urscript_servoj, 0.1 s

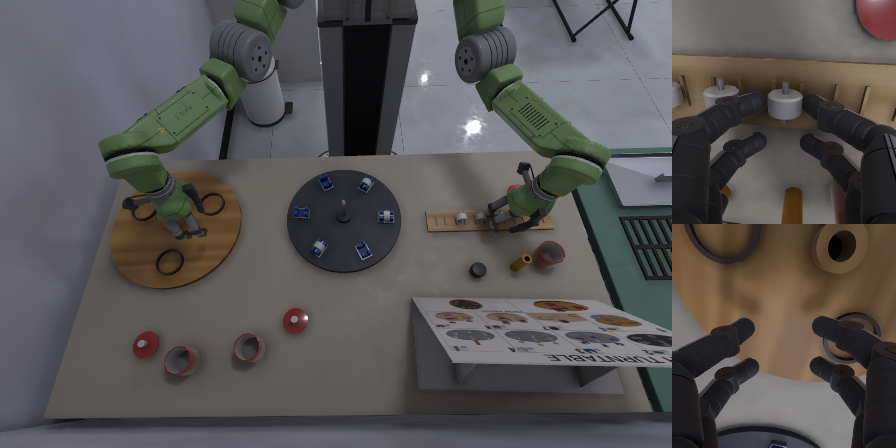R joints 30 1 53 44 139 121 -88, 487 -434 84, 0 0 -100, -96 -28 0, 43, tips 18 -30 147, 18 30 147, -18 29 146, -18 -30 146. L joints 21 -3 37 62 144 122 28, 475 326 27, 0 -10 -99, -1 99 -10, 27, tips 18 21 147, 18 -22 147, -18 -22 147, -18 22 147. Torso joints 782. Base. Camera 829 -74 774, -43 -3 -90, 0 100 -3
servoj([0.5303, 0.0209, 0.9240, 0.7633, 2.4227, 2.1083, -1.5354]) # right
rq_move(167) # right
set_thumb([0.018, -0.030, 0.147]) # right
set_index([0.018, 0.030, 0.147]) # right
set_middle([-0.018, 0.029, 0.146]) # right
set_ring([-0.018, -0.030, 0.146]) # right
servoj([0.3752, -0.0475, 0.6377, 1.0892, 2.5089, 2.1244, 0.4886]) # left
rq_move(201) # left
set_thumb([0.018, 0.021, 0.147]) # left
set_index([0.018, -0.022, 0.147]) # left
set_middle([-0.018, -0.022, 0.147]) # left
set_ring([-0.018, 0.022, 0.147]) # left
set_torso([0.782])
set_base([0.000, 0.000, 0.0000])

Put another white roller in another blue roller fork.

set_ring([-0.018, -0.029, 0.146]) # right
servoj([0.3753, -0.0486, 0.6383, 1.0909, 2.5092, 2.1240, 0.4890]) # left
rq_move(238) # left
set_thumb([0.018, 0.017, 0.147]) # left
set_index([0.018, -0.017, 0.146]) # left
set_middle([-0.018, -0.017, 0.146]) # left
set_ring([-0.018, 0.017, 0.147]) # left
set_base([0.000, 0.000, -0.0001])
